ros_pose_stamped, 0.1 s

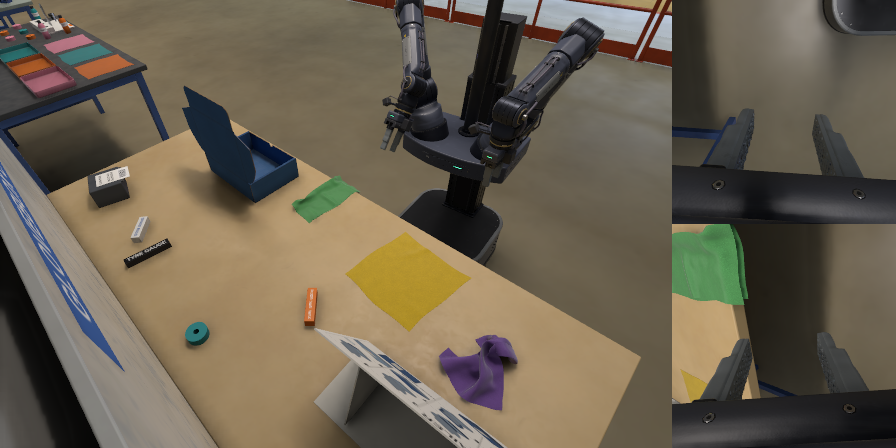R 424 -114 900, 56 -5 -83, -82 8 -56, 56. L 416 261 923, 0 0 -100, -99 10 0, 50. Base. Camera 1416 524 1675, -52 -49 -70, -64 77 -6
right_pose: {position: {x: 0.4236, y: -0.1143, z: 0.8997}, orientation: {x: -0.642, y: 0.709, z: -0.217, w: 0.197}}
right_gripper: {position: 0.0556}
left_pose: {position: {x: 0.4159, y: 0.2610, z: 0.9227}, orientation: {x: -0.670, y: 0.742, z: 0.001, w: 0.001}}
left_gripper: {position: 0.0496}
base: {forward: 0.0000, left: 0.0000, turn_left: 0.000}

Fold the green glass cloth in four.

right_pose: {position: {x: 0.4318, y: -0.1261, z: 0.8925}, orientation: {x: -0.635, y: 0.700, z: -0.242, w: 0.217}}
left_pose: {position: {x: 0.4160, y: 0.2611, z: 0.9226}, orientation: {x: -0.670, y: 0.742, z: 0.000, w: 0.002}}
